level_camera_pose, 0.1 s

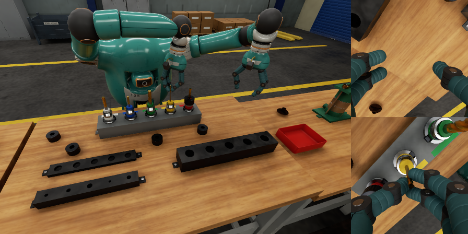R -5 364 642, -12 99 -3, -89 -10 44, 0, tips 0 -7 145, 12 7 147, -12 2 144. L 290 331 596, 0 100 0, -78 0 62, 56, tips 0 37 145, 12 -36 146, -12 -35 146. Base. Camera 549, 2 63 78, 100 -3 0
R499591410488599497411490544000t500500500i500500500m500500500 L573583399500600500422500562056t500500500i500500500m500500500 B500500500

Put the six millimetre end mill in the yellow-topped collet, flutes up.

R499591411488599497411490544000t500508495i500488494m500496498
